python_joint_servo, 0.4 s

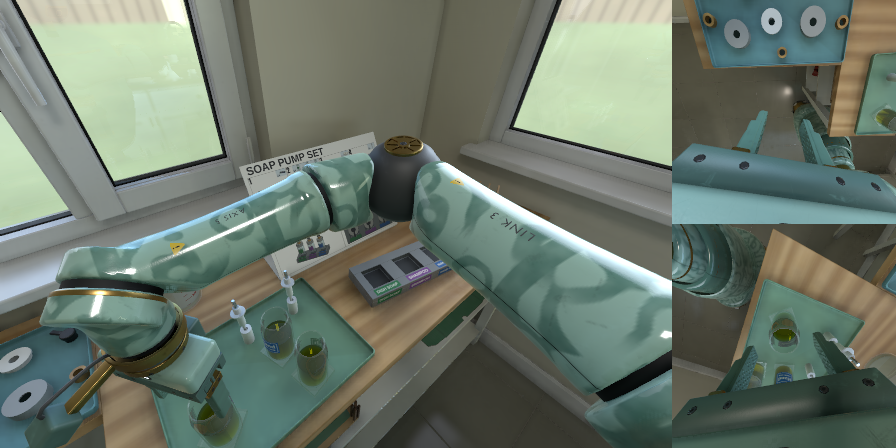R joints 104 0 -97 98 -117 99 -74, 383 73 156, 0 0 -100, 63 78 0, 78. L joints 83 81 -62 118 138 -128 82, 401 403 227, 0 1 -100, -1 -100 -1, 46. Torso joints 282. Base. Head -24 37. Camera 168 -35 552, 73 -33 -60, -41 -91 0
right.servo_j([1.821, 0.006, -1.699, 1.718, -2.034, 1.720, -1.288])
right.gripper.move(0.078)
left.servo_j([1.453, 1.411, -1.074, 2.053, 2.417, -2.228, 1.424])
left.gripper.move(0.046)
torso.move(0.282)
base.move(0.000, 0.000, 0.000)
head.move(-0.421, 0.648)

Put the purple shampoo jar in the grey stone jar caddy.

right.servo_j([1.771, 0.018, -1.743, 1.709, -2.068, 1.672, -1.281])
head.move(-0.420, 0.648)
